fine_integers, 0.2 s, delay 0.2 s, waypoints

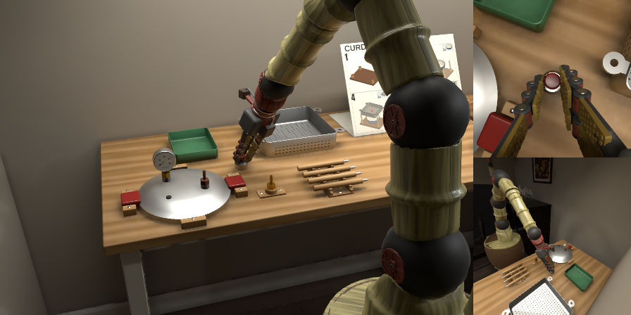R 513 -449 48, 42 -23 -88, -48 -88 0, 22. Base. Camera 87 630 664, 34 -81 -48, -93 -37 -2
51334,-44898,4771,28422,-7193,7170,2230,0,0,0

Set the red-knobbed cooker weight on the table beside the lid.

51280,-44852,4778,28427,-7189,7145,3546,43,26,0
